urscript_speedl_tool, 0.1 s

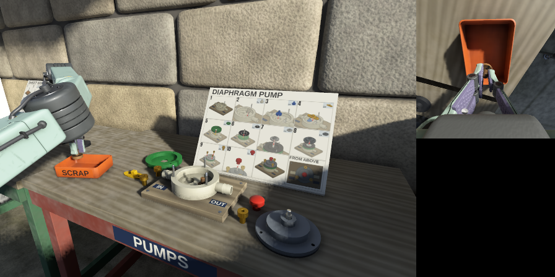R -456 290 754, 0 100 0, -12 0 -99, 9. Base. Camera 372, 0 33 95, 100 1 0

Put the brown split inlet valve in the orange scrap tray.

speedl(in_tool([0.021, 0.024, 0.100, 0.00, 0.00, 0.00]), a=5)
rq_move(241)
set_base([0.000, 0.000, 0.00])
